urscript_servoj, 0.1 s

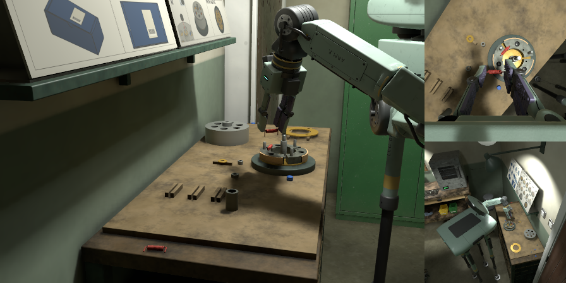R joints -70 95 53 126 55 96 19, 549 -34 995, 4 -35 -94, -100 -9 -1, 36. Torso joints 583. Camera 994 932 1244, -28 -92 -27, -95 30 -1
servoj([-1.2207, 1.6606, 0.9270, 2.2036, 0.9602, 1.6725, 0.3280])
rq_move(178)
set_torso([0.583])

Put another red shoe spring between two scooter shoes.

servoj([-1.2288, 1.6047, 0.8758, 2.2572, 0.8823, 1.7202, 0.4301])
rq_move(195)
